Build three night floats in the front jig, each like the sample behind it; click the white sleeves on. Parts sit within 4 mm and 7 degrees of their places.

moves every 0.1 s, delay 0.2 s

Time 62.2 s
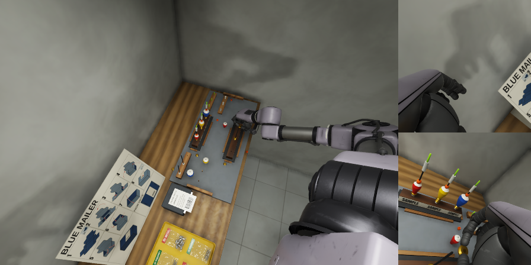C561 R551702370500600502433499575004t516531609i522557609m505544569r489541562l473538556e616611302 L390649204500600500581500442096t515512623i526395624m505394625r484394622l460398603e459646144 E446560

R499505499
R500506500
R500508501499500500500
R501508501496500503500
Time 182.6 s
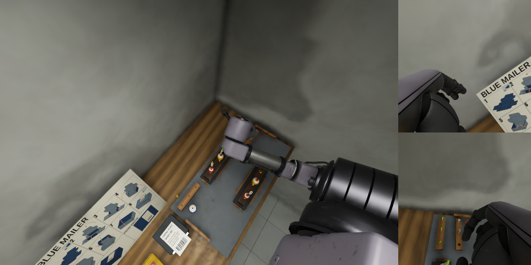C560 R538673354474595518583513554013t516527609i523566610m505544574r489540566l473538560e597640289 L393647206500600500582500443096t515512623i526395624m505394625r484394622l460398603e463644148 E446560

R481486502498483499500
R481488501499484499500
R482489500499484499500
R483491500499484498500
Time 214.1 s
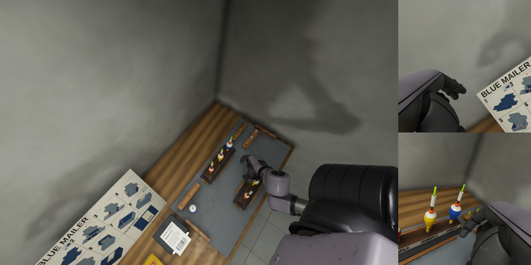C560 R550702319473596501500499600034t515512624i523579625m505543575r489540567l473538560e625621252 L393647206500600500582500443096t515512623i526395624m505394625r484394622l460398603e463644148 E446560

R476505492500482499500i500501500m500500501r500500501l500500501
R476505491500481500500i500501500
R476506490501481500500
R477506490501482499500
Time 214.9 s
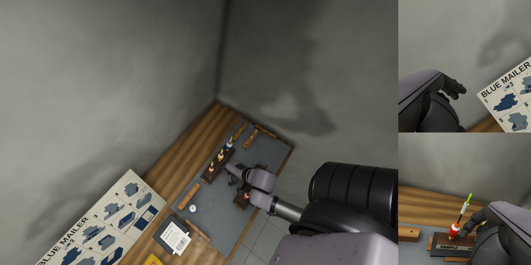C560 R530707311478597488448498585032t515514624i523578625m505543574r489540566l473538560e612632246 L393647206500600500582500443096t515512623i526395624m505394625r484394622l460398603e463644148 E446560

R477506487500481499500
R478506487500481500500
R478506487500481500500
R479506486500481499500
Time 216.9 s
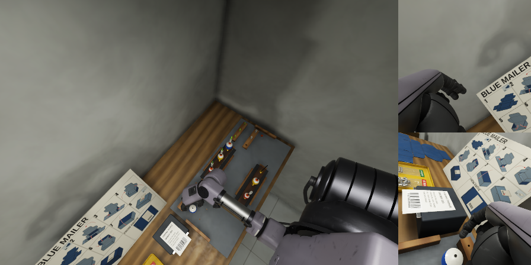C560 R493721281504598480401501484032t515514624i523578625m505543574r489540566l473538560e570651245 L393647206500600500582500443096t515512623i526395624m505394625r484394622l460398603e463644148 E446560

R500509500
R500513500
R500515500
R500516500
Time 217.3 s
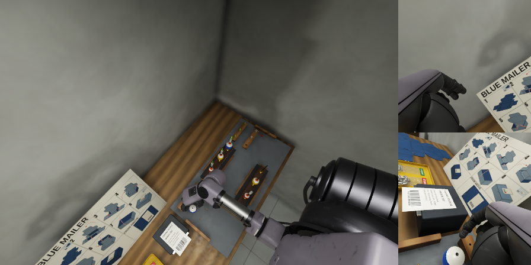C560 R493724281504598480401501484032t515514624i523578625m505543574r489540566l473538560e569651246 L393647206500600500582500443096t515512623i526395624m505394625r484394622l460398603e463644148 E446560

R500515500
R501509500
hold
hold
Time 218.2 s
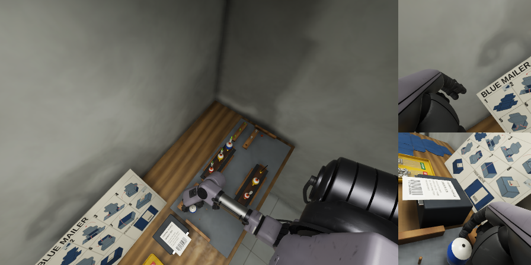C560 R493730281504598480401501484026t515518624i523575625m505543574r489540566l473538560e568651247 L393647206500600500582500443096t515512623i526395624m505394625r484394622l460398603e463644148 E446560

Ri500496500
Rt500503500i500496500
Rt500504500i500496500
Ri500496500
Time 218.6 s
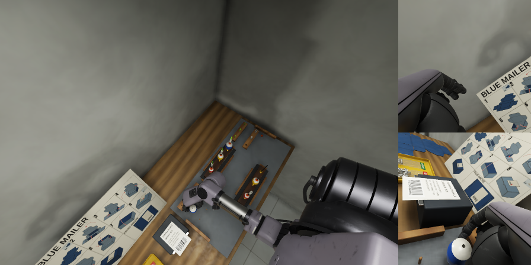C560 R493730281504598480401501484021t515521624i523570625m505543574r489540566l473538560e568651247 L393647206500600500582500443096t515512623i526395624m505394625r484394622l460398603e463644148 E446560

Rt500501500i500498500
Rt501504499i500495499m500500498r500500498l500500498
Rm500500497r500500497
Rt501507499i500493499m500500497l500500497
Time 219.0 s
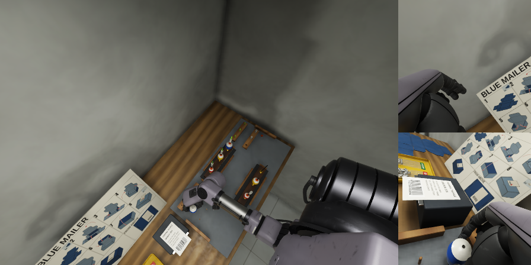C560 R493730281504598480401501484019t515522624i522569626m505543574r489540566l473538560e568651247 L393647206500600500582500443096t515512623i526395624m505394625r484394622l460398603e463644148 E446560

Rm500500497r500500497
Rm500500497r500500497l500500498
Rm500500497l500500498
Rm500500497r500501498
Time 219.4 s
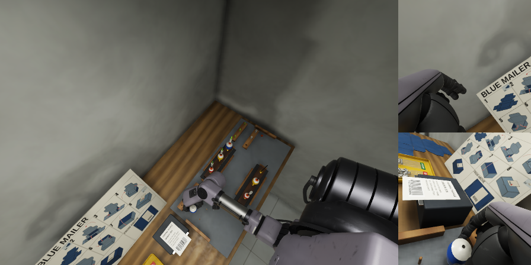C560 R493730281504598480401501484018t515523624i522568626m505544571r489540563l473538557e568651247 L393647206500600500582500443096t515512623i526395624m505394625r484394622l460398603e463644148 E446560

R500499500
R500493500m500501498r500501498l500501499
R500484500
R501472502500501500500
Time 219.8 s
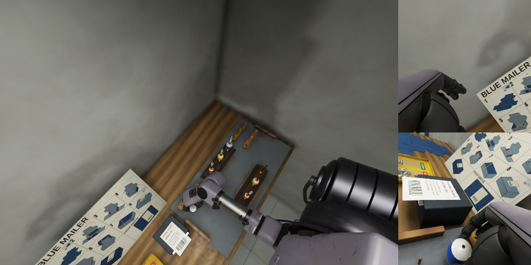C560 R493729281504598480401501484018t515523624i522568626m505544567r488541560l473538555e569651247 L393647206500600500582500443096t515512623i526395624m505394625r484394622l460398603e463644148 E446560

R504464504500503500500
R510458510500506500500
R516458516500508499500
R522461523500510499500
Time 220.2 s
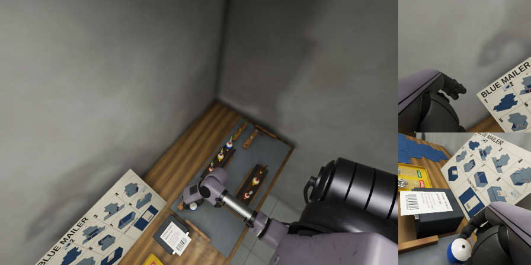C560 R494716282503598480401500487019t515523624i522568626m505545566r488541559l473539554e571650244 L393647206500600500582500443096t515512623i526395624m505394625r484394622l460398603e463644148 E446560

R525465527499511500500
R529468530499512500500
R529472530500512500500
R524481525500511500500
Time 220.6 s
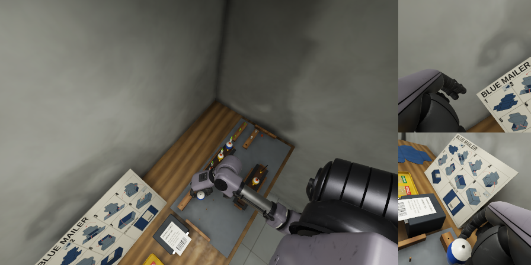C560 R503700293500598480400501502019t515523624i522568626m505545566r488541559l473539554e585648250 L393647206500600500582500443096t515512623i526395624m505394625r484394622l460398603e463644148 E446560

R519488519500508500500
R511494511500504501500
hold
R500500500500501500500
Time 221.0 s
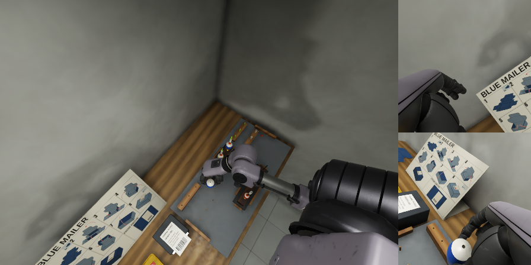C560 R513692302498598480401501516019t515523624i522568626m505545566r488541559l473539554e605640266 L393647206500600500582500443096t515512623i526395624m505394625r484394622l460398603e463644147 E446560

hold
R500500500500500500500
hold
B499500499
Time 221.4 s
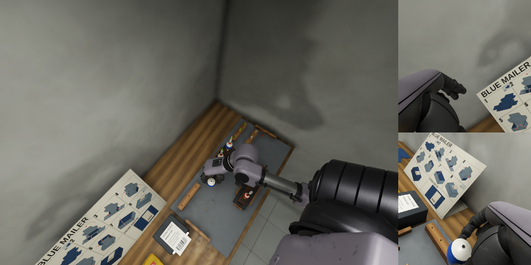C560 R513692303497598480401501517019t515523624i522568626m505545566r488541559l473539554e607638268 L393647206500600500582500443096t515512623i526395624m505394625r484394622l460398603e463644148 E446560

B499496490
B497489474
B496481457
B494476444
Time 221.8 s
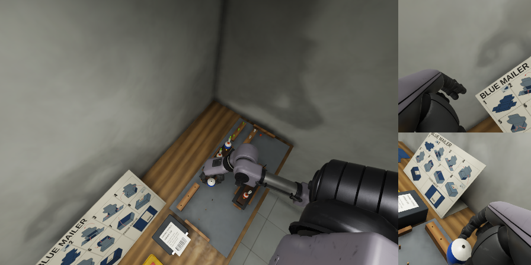C560 R516692304496598480402500519019t515523624i522568626m505545566r488541559l473539554e609638267 L394646211500600500581500441096t515512623i526395624m505394625r484394622l460398603e463644150 E446560

B493473437
B493474439
B494477445
B496483459
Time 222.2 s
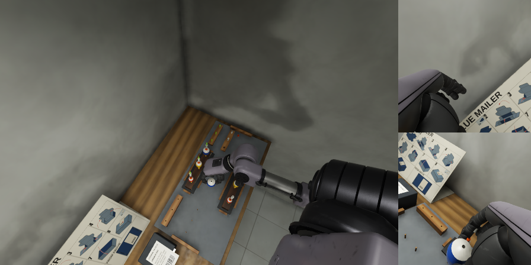C560 R516693305496598480402501521019t515523624i522568626m505545566r488541559l473539554e606638267 L392647215500600500579500439096t515512623i526395624m505394625r484394622l460398603e459645150 E446560

B498490476
hold
hold
hold
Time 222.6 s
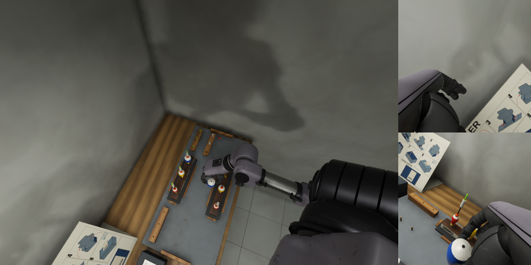C560 R513694303497598480402500519019t515523624i522568626m505545566r488541559l473539554e606640266 L391648209500600500581500441096t515512623i526395624m505394625r484394622l460398603e460646149 E446560

hold
hold
R506495506500503500500
R514491513500506500500
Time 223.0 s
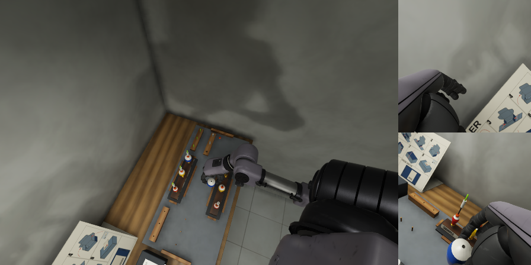C560 R513694303497598480402501519019t515523624i522568626m505545566r488541559l473539554e606640266 L391648208500600500581500441096t515512623i526395624m505394625r484394622l460398603e460646148 E446560

R524490523500510500500
R530493529500514500500
R533494533500515500500
R532495532500515500500
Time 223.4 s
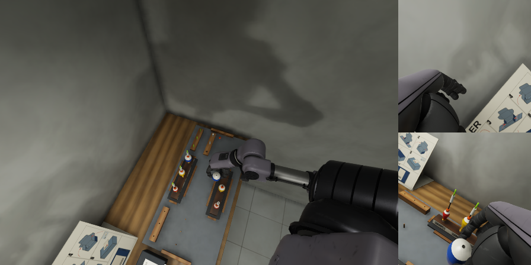C560 R520690310494598480405501530019t515523624i522568626m505545566r488541559l473539554e616631276 L391648208500600500581500441096t515512623i526395624m505394625r484394622l460398603e460646148 E446560

R526496526501512500500
R519498518501508501500
R510500508500504501500
hold
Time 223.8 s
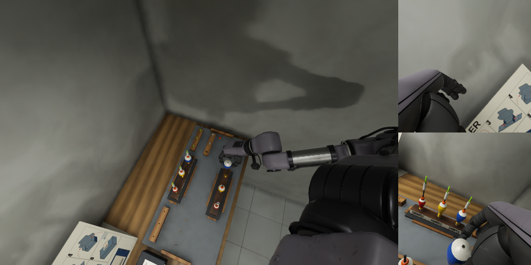C560 R532688323490598482413500548019t515523624i522568626m505545566r488541559l473539554e627601301 L391648208500600500581500441096t515512623i526395624m505394625r484394622l460398603e460646148 E446560

R500501500500501500500
hold
hold
R502503496
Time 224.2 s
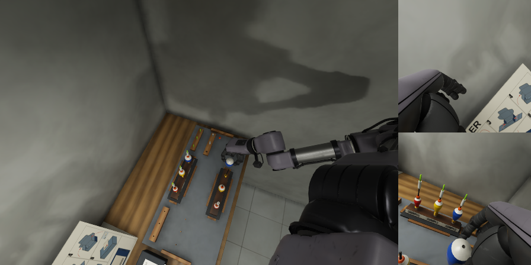C560 R533689323490598482413500550019t515523624i522568626m505545566r488541559l473539554e627599302 L391648208500600500581500441096t515512623i526395624m505394625r484394622l460398603e460646148 E446560

R503506491500500499500
R503508490
R501508494
R500506497
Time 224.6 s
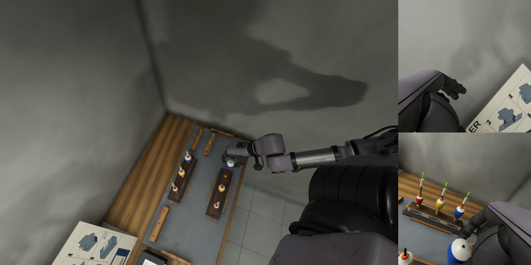C560 R534690321491598482413501550019t515523624i522568626m505545566r488541559l473539554e628602298 L391648208500600500581500441096t515512623i526395624m505394625r484394622l460398603e460646148 E446560

R500505499
R500506501
R500510501
R500520501
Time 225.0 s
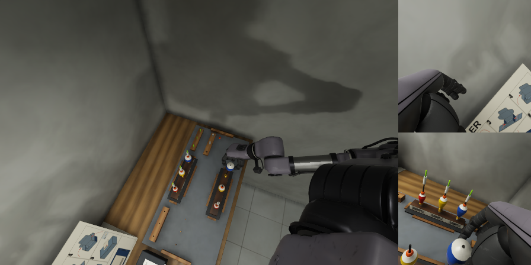C560 R534693320491598482413501550019t515523624i522568626m505545566r488541559l473539554e628607292 L391648208500600500581500441096t515512623i526395624m505394625r484394622l460398603e460646148 E446560

R500529501
R500536501
R500538502
R499535502
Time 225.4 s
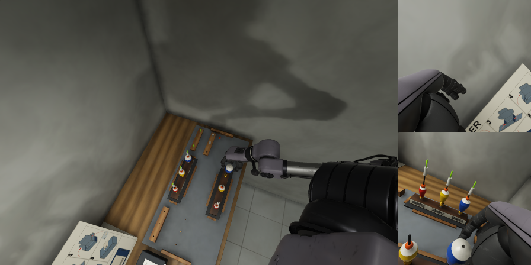C560 R534703320491598482413501550019t515523624i522568626m505545566r488541559l473539554e625617284 L391648208500600500581500441096t515512623i526395624m505394625r484394622l460398603e460646148 E446560

R500528501
R500517500
hold
hold
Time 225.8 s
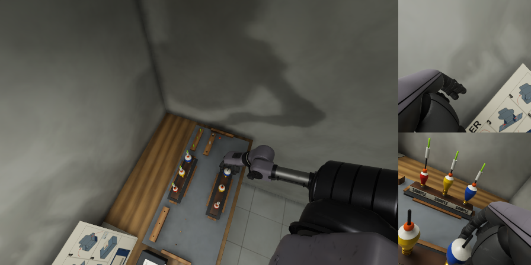C560 R534717321490598482413501550019t515523624i522568626m505545566r488541559l473539554e616630274 L391648208500600500581500441096t515512623i526395624m505394625r484394622l460398603e460646148 E446560

hold
Rt501504500i500495499l500500499
Rt500501500i500498500l500500499
Rt500499500i500501500l500500501
Rl500500501
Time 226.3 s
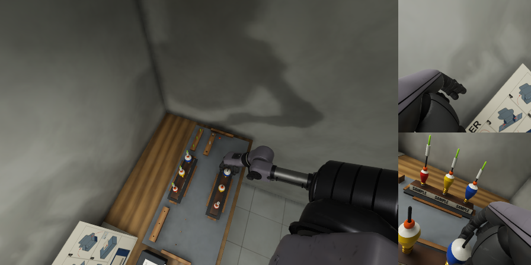C560 R534717321491598482413501550019t515522625i522568626m505545566r488541559l473539554e616630274 L391648208500600500581500441096t515512623i526395624m505394625r484394622l460398603e460646148 E446560

Rt500499500i500501500
Ri500501500
Rt500497500i500503500
Rt501494500i501507500m500499502r500499502l500500501
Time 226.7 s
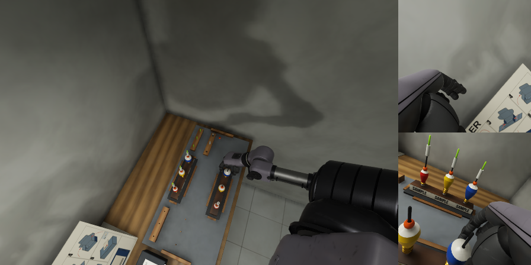C560 R534717321491598482413501550021t515521625i522570626m505545566r488541559l473539555e616630274 L391648208500600500581500441096t515512623i526395624m505394625r484394622l460398603e460646148 E446560

Rt500495500m500499505r500499504l500499503
Rt500498500m500500506r500499505l500499504
Rm500500505r500500505
Ri500500499m500500503l500500502
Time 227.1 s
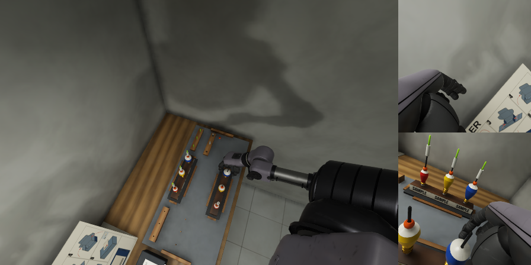C560 R534717321491598482413501550029t515516625i523576626m505544569r489540562l473538556e616630274 L391648208500600500581500441096t515512623i526395624m505394625r484394622l460398603e460646148 E446560

R501500502t500503500i499496499m500500502r500500502
R504499510501503499500t500507500i499493500l500500501
R507498521502507499500t500510500i499490500m500500501
R505502533503511498500t500503500i500498500
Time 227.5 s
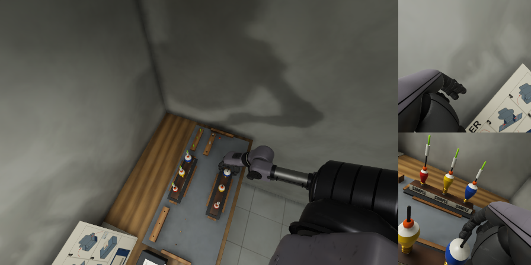C560 R535717322491598482414501551025t515519625i523573626m505544574r489540566l473538559e616630275 L391648208500600500581500441096t515512623i526395624m505394625r484394622l460398603e460646148 E446560

R501507541504513498500t501507499i500494499m500500498r500500498l500500498
R497511545504513498500t500501500i500497500m500499500r500500501l500500501
R497513546504514497500t500500499i500499500m500500501r500500501l500500501
R496515547505515497500t500504499i500496499m500500499r500501500l500501500
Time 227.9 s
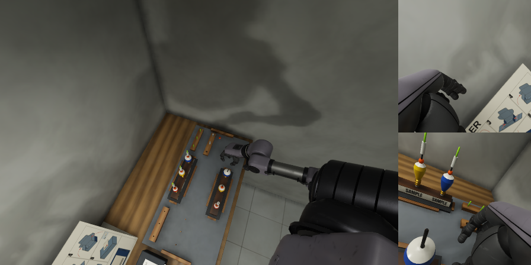C560 R536719339491599488424501565014t515526624i522566625m505544573r489540565l473538558e611633280 L391648208500600500581500441096t515512623i526395624m505394625r484394622l460398603e460646148 E446560

R496516547505515497500t500501500i500499500m500501500r500500501l500500499
R496516545505514497500t500500501r500499500l500500499
R496516546505514497500t500503500i500496500m500500499r500500498l500500499
R496516546505514498500t500504499i499495499m500500497r500500497l500500497
